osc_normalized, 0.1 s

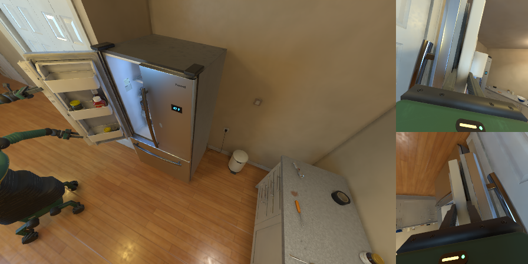R 731 53 940, 81 -26 -53, 31 95 0, 30. L 729 52 1516, 93 -31 22, -31 -95 0, 30. Base. Camera 1015 -1462 2131, 49 49 -72, 76 -64 8

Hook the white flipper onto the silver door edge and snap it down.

[0.000, 0.000, 0.000, 0.000, 0.000, 0.000, 1.00, 0.000, 0.000, 0.000, 0.000, 0.000, 0.000, 0.99, 0.000, 0.000, 0.000]
